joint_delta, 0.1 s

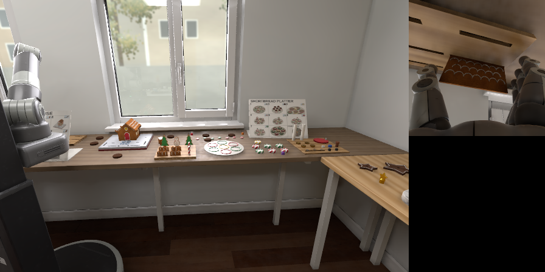R joints -43 48 27 94 -80 44 -21, 446 573 63, 42 18 -89, -53 85 -8, 152, tips 0 -100 172, 30 97 174, 0 98 174, -30 98 174. Torso joints 765. Base. Camera -480 -961 505, 90 31 -32, 32 -95 -1

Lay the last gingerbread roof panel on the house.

Rt500510504i500487504m500488504r500488504
